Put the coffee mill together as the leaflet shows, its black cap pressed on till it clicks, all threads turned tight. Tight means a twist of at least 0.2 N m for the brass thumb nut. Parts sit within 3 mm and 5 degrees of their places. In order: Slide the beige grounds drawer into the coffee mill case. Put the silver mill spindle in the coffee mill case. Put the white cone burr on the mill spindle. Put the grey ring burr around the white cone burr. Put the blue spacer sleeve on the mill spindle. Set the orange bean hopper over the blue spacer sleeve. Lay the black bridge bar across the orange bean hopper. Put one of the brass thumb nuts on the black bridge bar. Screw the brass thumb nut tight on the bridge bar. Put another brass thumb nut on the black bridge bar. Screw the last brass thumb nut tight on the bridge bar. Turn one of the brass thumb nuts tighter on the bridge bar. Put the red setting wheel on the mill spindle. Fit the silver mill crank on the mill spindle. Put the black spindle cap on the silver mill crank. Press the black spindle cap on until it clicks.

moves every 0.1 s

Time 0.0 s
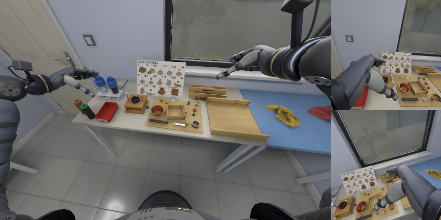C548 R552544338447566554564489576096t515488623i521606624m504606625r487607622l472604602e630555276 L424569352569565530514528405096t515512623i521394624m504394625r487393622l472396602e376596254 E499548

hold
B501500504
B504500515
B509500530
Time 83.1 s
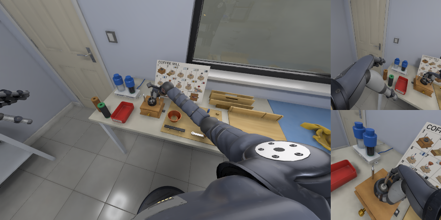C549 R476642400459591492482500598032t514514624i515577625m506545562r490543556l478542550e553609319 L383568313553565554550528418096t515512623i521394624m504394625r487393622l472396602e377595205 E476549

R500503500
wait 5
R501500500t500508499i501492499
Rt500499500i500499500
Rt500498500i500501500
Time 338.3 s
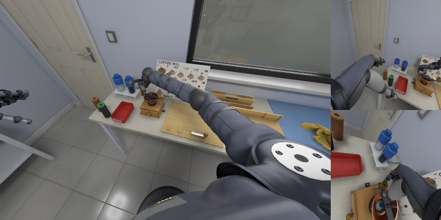C549 R461630404501600500446501584012t518528624i516564625m506545562r489542556l478542551e538582335 L383568313553565554550528418096t515512623i521394624m504394625r487393622l472396602e377595205 E476549

R500500500500515500500
R501500500500525500500
R500500500500529500500t500508498i501492498r500501499
R499499500500529500500t502504499i500496499r500501500
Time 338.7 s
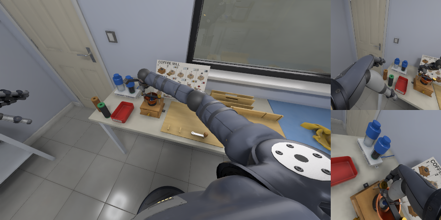C549 R462630404500600499470501595011t515528624i516563625m506545562r489542556l478542551e534582334 L383568313553565554550528418096t515512623i521394624m504394625r487393622l472396602e377595205 E476549

R499499500501529500500t503505499m500500502r500500501l501500501
R499500500501529500500t504507498i500495499
R498499500500525500500t505510498m500500501
R498499500500522499500t506511497i501494498r500500499l500500499
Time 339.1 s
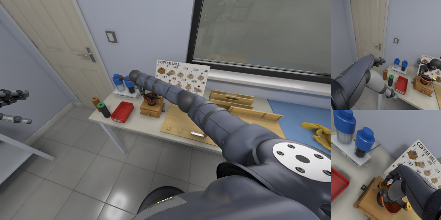C549 R462630404500600500516500599011t515527624i515562625m506545564r490543557l478542552e523580332 L383568313553565554550528418096t515512623i521394624m504394625r487393622l472396602e376595205 E476549

R499500499500521499500t505512497i501492498m500500499
R499500499500520500500t505513497r500501499
R499500500500513500500t506512497
Rt507512497
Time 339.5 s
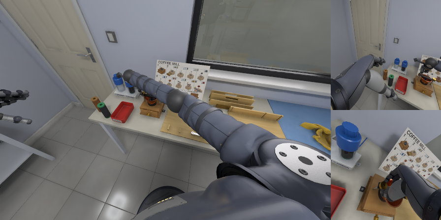C549 R462630404500600500542500591010t514528624i515562625m506545563r490543556l478542551e512576328 L383568313553565554550528418096t515512623i521394624m504394625r487393622l472396602e376595205 E476549

Ri501492497
hold
R500501501500500500500t506510498i501494498
Rt502504499i500498500
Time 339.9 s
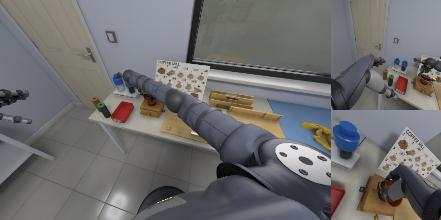C549 R462630404501600500543500590010t515528624i516561624m506545563r490543556l478542551e512576328 L383568313553565554550528418096t515512623i521394624m504394625r487393622l472396602e376595205 E476549

Rt499500500i500501501
Rt500498500i500503501
Rt500498500i500503500
hold
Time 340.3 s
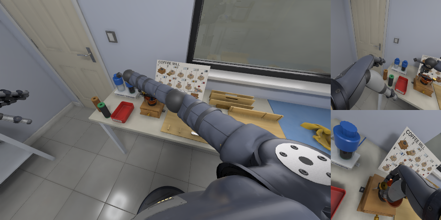C549 R462630404501600500543500590015t513525624i516564625m506545563r490543556l478542551e512576328 L383568313553565554550528418096t515512623i521394624m504394625r487393622l472396602e377595205 E476549

Rt501499500
hold
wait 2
R500500500500496500500
R500500499500489500500
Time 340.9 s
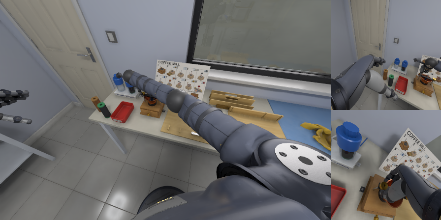C549 R462630404501600500539500592016t514524624i515565625m506545563r490543556l478542551e513576328 L383568313553565554550528418096t515512623i521394624m504394625r487393622l472396602e377595205 E476549

R500500499500484500500t500501500i500502500m500499503r500499502l500499501
R500500499499482500500m500499507r500498505l501497503
R500500499499480500500i500502500m500500506r500498505
R500499499500478500500t501500500m500500505r500500504l501499505
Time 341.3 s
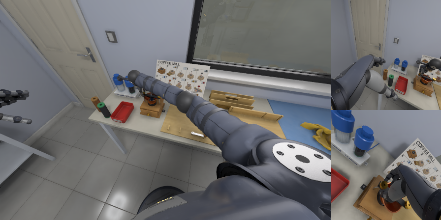C549 R462630404501600500511500599015t514525624i515567625m507544569r490541561l479539554e523581331 L383568313553565554550528418096t515512623i521394624m504394625r487393622l472396602e377595205 E476549

R500500499500477500500i500501500m500499503r500501503l500500503
R500500499500477501500m500499504r500500502l500499503
R501500499499477501500r500500502l500500502
R501500500499477500500
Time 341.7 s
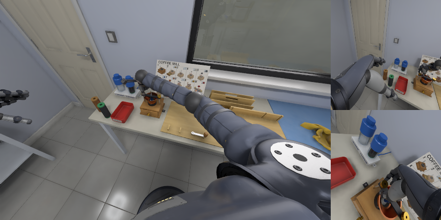C549 R462630403501600499476501597016t515525624i515569625m507543573r490542564l478539557e533584333 L383568313553565554550528418096t515512623i521394624m504394625r487393622l472396602e377595205 E476549

R499500500500477500500m500501502r500500502l501500502
R499500500500477501500r500499501l501500502
R500499500500478501500r500499501
R501500500500484500500r500499501
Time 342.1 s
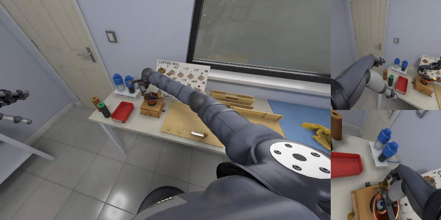C549 R462630403501600500446501584016t515525624i515569625m507544574r490541565l479539559e538584334 L383568313553565554550528418096t515512623i521394624m504394625r487393622l472396602e377595205 E476549

hold
hold
Rt500501500
Rt500506499i500495499m500500498r500500499l500500499
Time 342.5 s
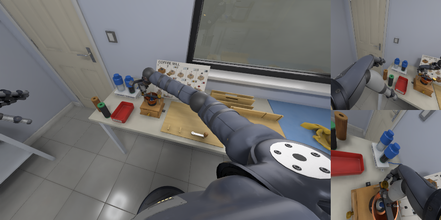C549 R461630403501600500443501582016t515526624i515569625m507544574r490541566l479539560e538584334 L383568313553565554550528418096t515512623i521394624m504394625r487393622l472396602e377595205 E476549

R500500500t501510498i501491498m500500497r500500497l500500497
Ri501491498l501500497
Rt500506499i501493499m500500497r500500497
Rt498503499i500495499m500500497r500500497l501501497
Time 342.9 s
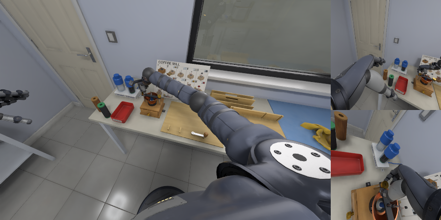C549 R461630403501600500443501582011t517529624i515566625m507544571r490540562l479539557e538584334 L383568313553565554550528418096t515512623i521394624m504394625r487393622l472396602e377595205 E476549

Rt497501500i500497500m500500497
Rt498501500i500498500m500500497r500501497
Rt499505499i501494499m500500497l500501499
Rt500510497i502489497m500500497r500501498l500501499
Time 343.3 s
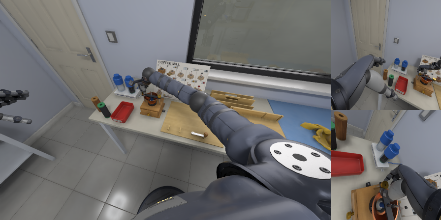C549 R461630403501600500443501582011t517529624i515567625m507544567r490541559l479540554e538584334 L383568313553565554550528418096t515512623i521394624m504394625r487393622l472396602e377595205 E476549

Rm500500497r500501498l500501498
Rt499511497i501488497r500501498
Rm500501498r499501498l500501498
Rm500501498r499501498
Ri502488497
R500500500
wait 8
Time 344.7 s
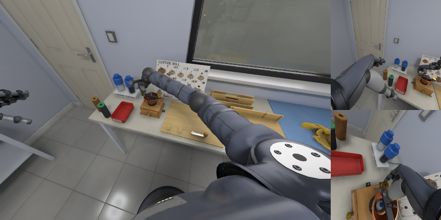C549 R461630403501600500443501582010t517530624i515566625m507545563r490543556l478542551e538584334 L383568313553565554550528418096t515512623i521394624m504394625r487393622l472396602e377595205 E476549

R501500500500501500500
R501500500500505500500
R501500500500509500500i502489497
R501500500500510500500t499506499i501493499
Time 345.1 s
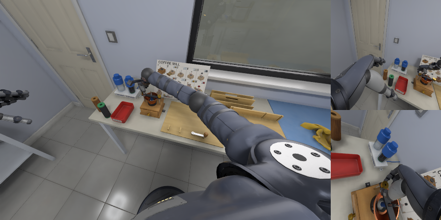C549 R461630403501600500451501587010t516530624i516565625m507545563r490543556l478542551e537584334 L383568313553565554550528418096t515512623i521394624m504394625r487393622l472396602e377595205 E476549

R500500500500511500500t500503499i500496499m500500501
R500500500500511500500m500499502r500500501l500499501
R501500500500511500500t502505499i500495499
R501500500500511499500t503507499i500493499
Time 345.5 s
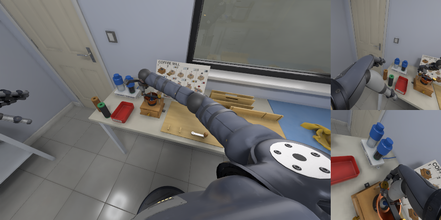C549 R461630403501600500466501594011t514530624i515566625m507544565r490543557l478541552e535584333 L383568313553565554550528418096t515512623i521394624m504394625r487393622l472396602e377595205 E476549

R500500500500511499500t504508498i501492498m500501499
R500500500500497501500t504508498r500500499l500501499
hold
R501500500500497500500
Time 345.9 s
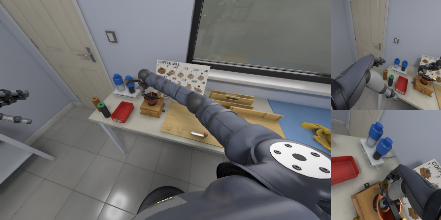C549 R461630403500600500465501594011t517530624i515566625m507545563r490543557l478542551e535584333 L383568313553565554550528418096t515512623i521394624m504394625r487393622l472396602e377595205 E476549

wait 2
Rt500505499i500494499
Rt500501500i500499500
Rt500499500i500501500
Rt500498500i500502500
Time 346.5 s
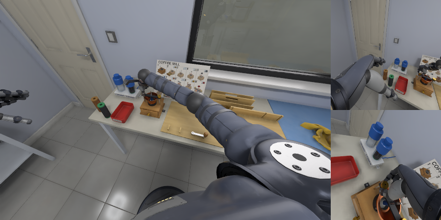C549 R461630403501600500466501594013t517528624i515568625m507545563r490543556l478542551e535584333 L383568313553565554550528418096t515512623i521394624m504394625r487393622l472396602e377595205 E476549

Ri500501500
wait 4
R500497500t500494500i500505500m500500501r500500501l500500501
R500495500t499493500i500506500m500499505r500500502l501498503
Rt498493500m500498507r500498506l501497504
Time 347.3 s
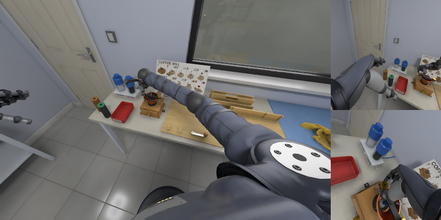C549 R461629403501600500466501594020t517524624i515572626m507545565r490542557l478541552e535584333 L383568313553565554550528418096t515512623i521394624m504394625r487393622l472396602e377595205 E476549

R501499500500499500500m499499508r500499504l501499504
R501500500500494500500l500500503
R500500500500488500500m500500504r500500502l500500503
R500500500500485501500m500500502
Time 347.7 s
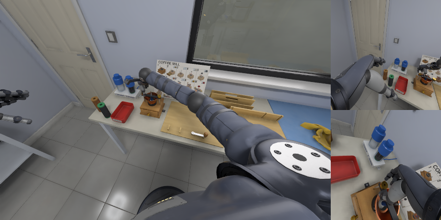C549 R461629403501600500457501590024t515520624i515575626m506544573r490541562l478540557e536584333 L383568313553565554550528418096t515512623i521394624m504394625r487393622l472396602e377595205 E476549

R501500500500485501500r500500502
R501500500500485501500r500500502l501500502
R500500500500486500500r500500502
R500501500500492500500
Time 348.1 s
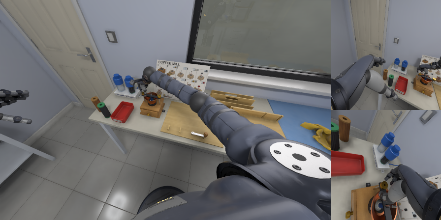C549 R461629403500600500438500578024t515520624i515575626m506543574r490541565l479539559e538584334 L383568313553565554550528418096t515512623i521394624m504394625r487393622l472396602e377595205 E476549

R500500500r500499501
Rr500499501
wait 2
Rt500499500i500501500m500500501
Rt499492501i501509501m499501510
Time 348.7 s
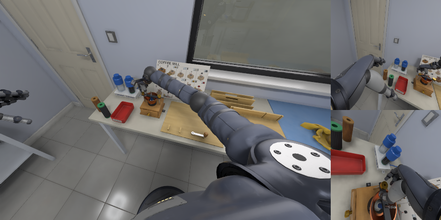C549 R461629403500600500436500577024t515520624i515575626m506543574r490540566l479539560e538584334 L383568313553565554550528418096t515512623i521394624m504394625r487393622l472396602e377595205 E476549

Rt499481502i502519501m499509532
Rt500474500i505526499m499537547
Rt500476498i507521498m500558540
Ri506513498m501546521
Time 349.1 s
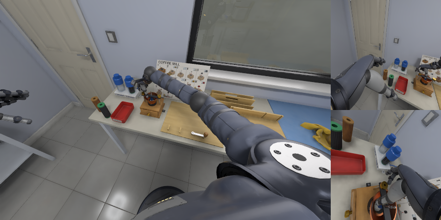C549 R461628404500600500436500577075t515495625i520601626m505570620r490540566l479539560e538584334 L383568313553565554550528418096t515512623i521394624m504394625r487393622l472396602e377595205 E476549

Rt500493498m501537505
hold
hold
Rt500507502i500497501m500497500
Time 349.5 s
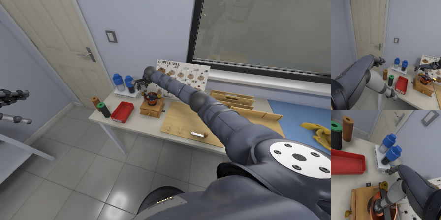C549 R461629403500600500436500577096t515488623i523604625m506606625r490540566l479539560e538584334 L383568313553565554550528418096t515512623i521394624m504394625r487393622l472396602e377595204 E476549

Rt500516501i500488500m500488500
Rm500488500
Rt500511500i501491499m500488500
Rt500510500i501490500m500488500
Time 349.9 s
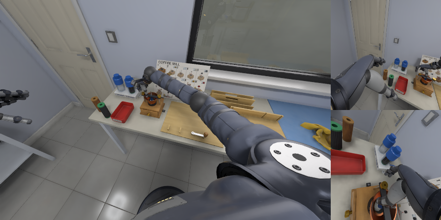C549 R461629403500600500436500577075t515503624i523592625m506595625r490540566l479539560e538584334 L383568313553565554550528418096t515512623i521394624m504394625r487393622l472396602e377595205 E476549

Rt500514500i500487500m500488500
Ri500488500m500488500
Rt500500499i500501500m500499500
Rt500504500i500499500m500497500r500500499l500500499
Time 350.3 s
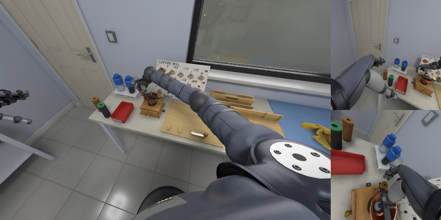C549 R461629403500600500436500577049t515516624i524580625m506581625r490540566l479539560e538584334 L383568313553565554550528418096t515512623i521394624m504394625r487393622l472396602e377595205 E476549

Rt500502500i500496500m500495500r500500501l501500500
Ri500495500m500496500r500500499
Rt500501500i500498500r500500501l500500501
Rt500502500i500499500m500499500
Rt501506499i500497499m500496499r500500499l500500499
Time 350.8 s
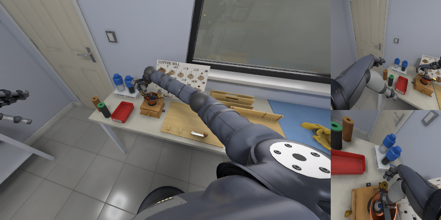C549 R461629403500600500436500577045t515518624i524577626m506578625r490540566l479539560e538584334 L383568313553565554550528418096t515512623i521394624m504394625r487393622l472396602e377595205 E476549

Rt500501500i500499500m500499500r500501500l501500500
Rt500499500i500499500m500499500r500501500
Rr500500501
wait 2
Rt500502500i500499500m500499500
Rt500507499i500497499m500497499r500500498l500500499
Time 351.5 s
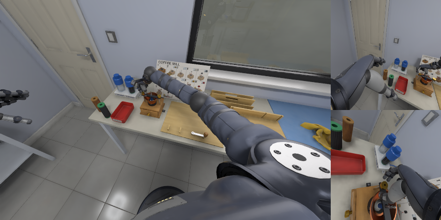C549 R461629403500600500436500577041t515519624i524575625m506575625r490540566l479539560e538584334 L383568313553565554550528418096t515512623i521394624m504394625r487393622l472396602e377595205 E476549

Rt500502500i500499500m500499500r500500499l499500500
Rt500505500i500497500m500497500r500500499l500500499
Rt500498501i500500501m500500501r500500501l500500501
hold
Rt500497500
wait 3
Rt500505500i500495500m500495500
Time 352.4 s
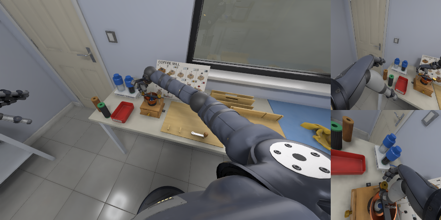C549 R461629403500600500436500577038t515520624i524573626m506573626r490540566l479539560e538584334 L383568313553565554550528418096t515512623i521394624m504394625r487393622l472396602e377595205 E476549

Ri500494500
Rt500505500i500494500m500494500
Rt500504500i500493500m500494500
Rt500504500i500494500m500494500
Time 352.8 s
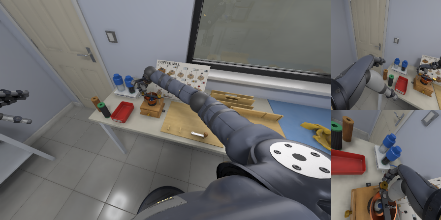C549 R461629403500600500436500577024t515526624i524566626m506566626r490540566l479539560e538584334 L383568313553565554550528418096t515512623i521394624m504394625r487393622l472396602e377595205 E476549

Rt500504500i500493500m500494500
Rt500504500i500498499m500499499
Rt500504500
Rt500506498i499494498m500495498l500500499
Rt502518494i498487496m500488496r500500497l500500497
Rt503528488i497481494m500483493l501500497
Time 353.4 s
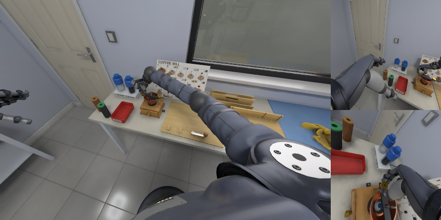C549 R461629403500600500436500577017t515530624i524563625m506563625r490540566l478539559e538584334 L383568313553565554550528418096t515512623i521394624m504394625r487393622l472396602e377595205 E476549

Rt504531487i496481493m499483492r500500497
Rr500500497l501501497
Rr500500497
Ri497481493r500500497
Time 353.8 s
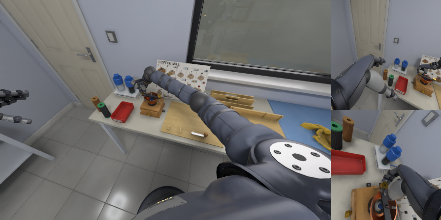C549 R461629403500600500436500577015t514531624i523562625m504562625r490540562l479540555e538584334 L383568313553565554550528418096t515512623i521394624m504394625r487393622l472396602e377595205 E476549

Rm501484493r500500497l500500498
hold
Rr500501497l500500498
hold
Rl500501498
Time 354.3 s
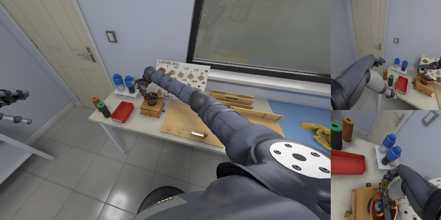C549 R461629403500600500436500577015t515531624i524561626m505562625r490541558l479540553e538584334 L383568313553565554550528418096t515512623i521394624m504394625r487393622l472396602e377595205 E476549

R501500500500503500500
R501500500500510500500r499501499
R501500500500516500500
R501500500500519500500
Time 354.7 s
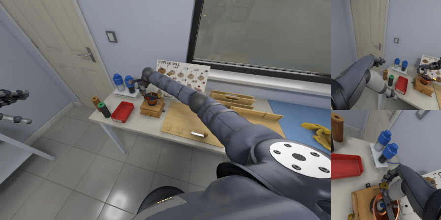C549 R461629403499600500450500587015t512531624i524561626m506562626r490542557l478541551e538585333 L383568313553565554550528418096t515512623i521394624m504394625r487393622l472396602e377595205 E476549

R501500500500519500500t506531486i497483493r500501499l500501499
R502500500500519499500
R502500500500519499500t510531487m500482492r500501499
R502499501500519499500e489495499
